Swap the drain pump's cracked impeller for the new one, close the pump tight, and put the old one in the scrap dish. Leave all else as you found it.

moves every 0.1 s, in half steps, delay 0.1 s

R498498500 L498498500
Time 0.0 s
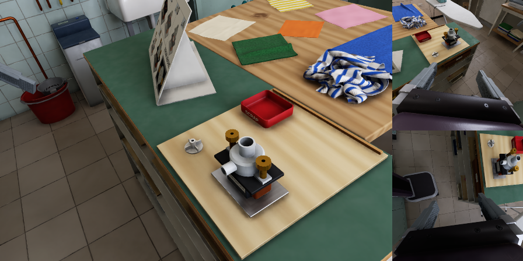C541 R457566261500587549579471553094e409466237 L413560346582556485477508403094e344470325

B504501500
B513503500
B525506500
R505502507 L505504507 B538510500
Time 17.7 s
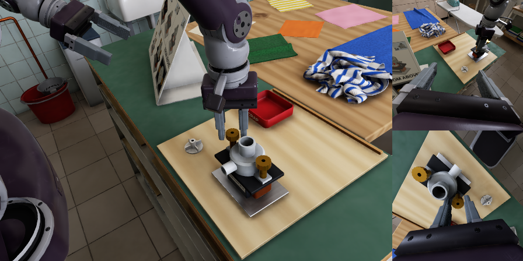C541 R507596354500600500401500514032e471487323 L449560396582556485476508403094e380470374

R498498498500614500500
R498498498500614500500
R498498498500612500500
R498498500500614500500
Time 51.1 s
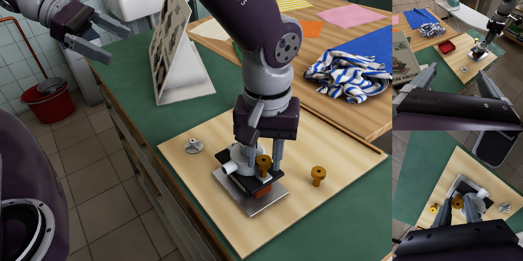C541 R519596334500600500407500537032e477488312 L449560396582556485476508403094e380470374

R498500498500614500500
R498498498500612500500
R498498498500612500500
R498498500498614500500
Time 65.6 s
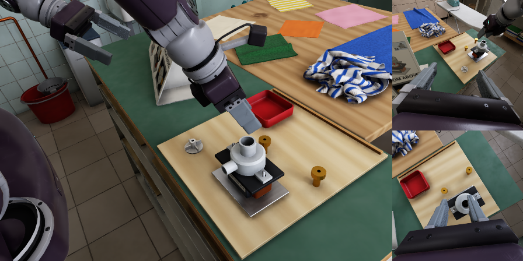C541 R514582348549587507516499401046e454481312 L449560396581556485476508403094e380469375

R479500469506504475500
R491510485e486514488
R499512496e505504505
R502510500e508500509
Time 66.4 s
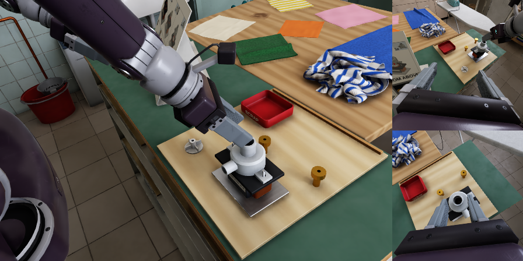C541 R511583343562578509514500401046e446484306 L449560396582556485476508403094e381469376

hold
R519514505e521508517
R534530509e538518530
R527536506e533522527
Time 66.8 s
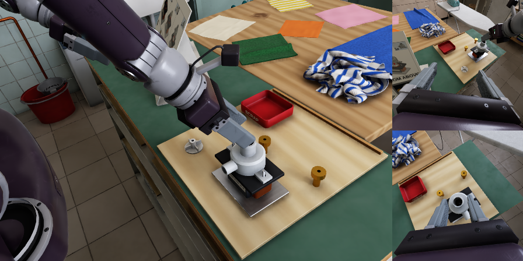C541 R513585344562578509514500401046e447485307 L449560395582556485477508403094e381469376

R510530500e517520515
R498524498e510516511
R496518499e508514511
R498512498e508508509
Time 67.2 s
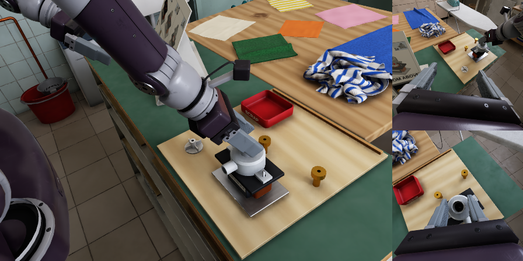C541 R516591345561578509514500401046e452489311 L449560396582556485476508403094e380469375

R500508498
hold
hold
hold
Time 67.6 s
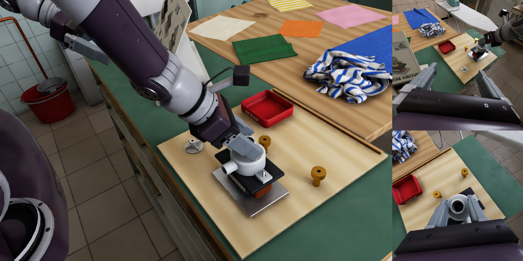C541 R516594345562578509514500401046e454490313 L449560396582556485476508403094e381469376

R498498498500500500460
R498498500500500500460
R498498500500500500460
hold
hold
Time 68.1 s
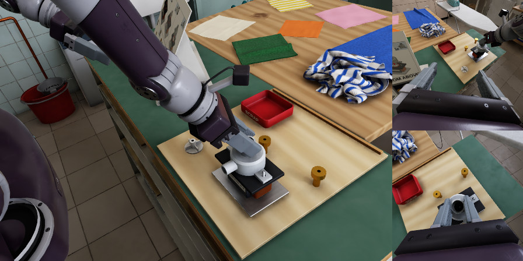C541 R515593345562578509514500401031e454490313 L449560396582556485476508403094e381469376

R500488498
R500476498
R500462498
R504458501
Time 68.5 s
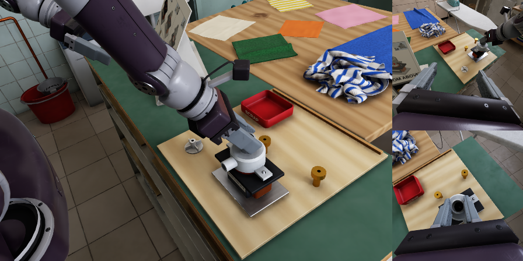C541 R516591345562578509514500401031e453488312 L449560396582556485476508403094e381469376

R533468515
R566486531
R588502542
R597512545
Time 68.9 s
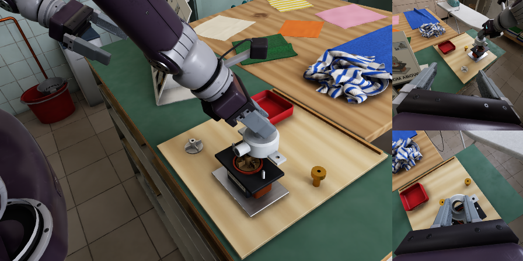C541 R525585349561579509514500401031e456485314 L449560395582556485477508403094e381469376

R597522545
R592532543
R584548539
R572562532
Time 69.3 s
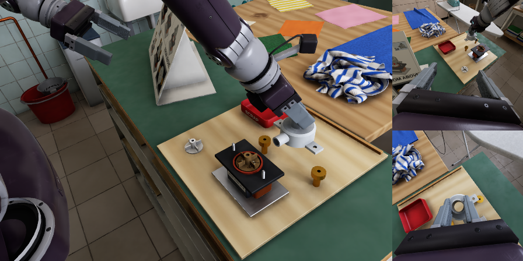C541 R545592358561579508514499401031e471493323 L449560396582556485477508403094e381469376

R548570522
R524566512
R507548505
R500530500
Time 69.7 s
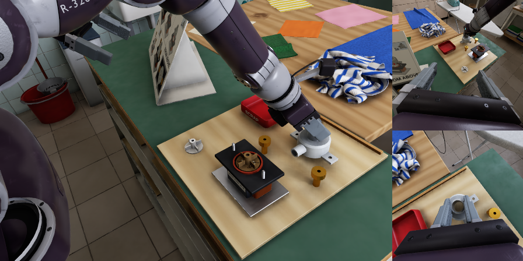C541 R554605362561579508514499401031e481508328 L449560396582556485477508403094e380469375

R498516498
R500508498
R498504498
hold
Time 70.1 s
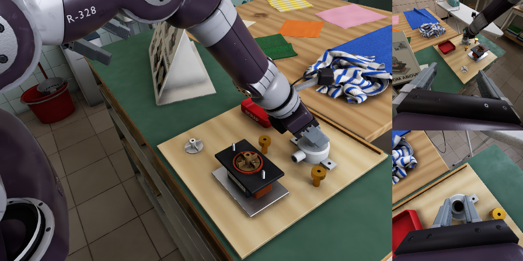C541 R554610362562578509514500401031e482512329 L449560396582556485476508403094e380469375

hold
R500500498500500500511
hold
hold
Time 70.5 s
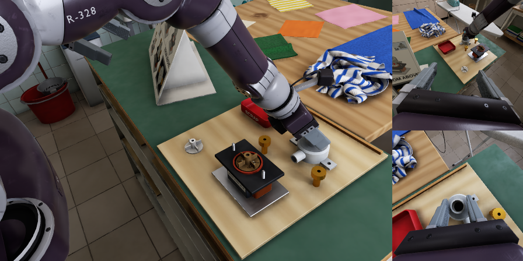C541 R554610362562578509514500401042e482512329 L449560396582556485476508403094e381469376

hold
R498492500
R498484500
R498472498
R498462498
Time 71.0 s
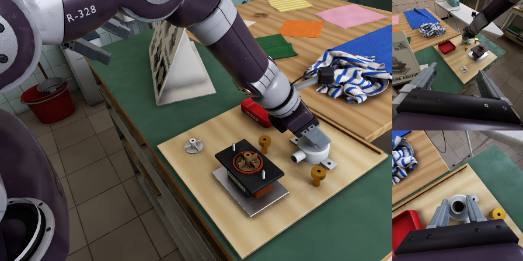C541 R554609362562578509514500401042e482512329 L449560396582556485476508403094e380469375

R487454492
R462448482
R439448474
R421456465
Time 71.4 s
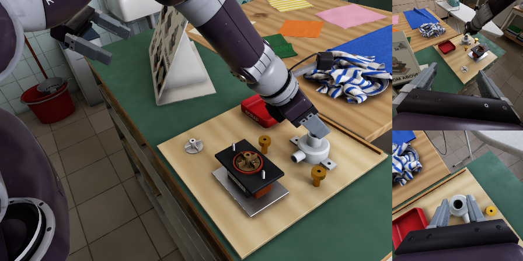C541 R551600361562578509514500401042e478503327 L449560396581556485476508403094e380469375

R410466458e467468483 Le494508491
R408472457
R406476457
R406480457
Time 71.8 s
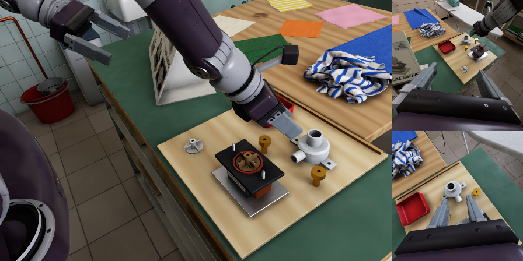C541 R533592353562578509514500401042e466491320 L449561396582556485476508403094e380470374

R410488458498500502500
R423492464
R447502474
R475512486
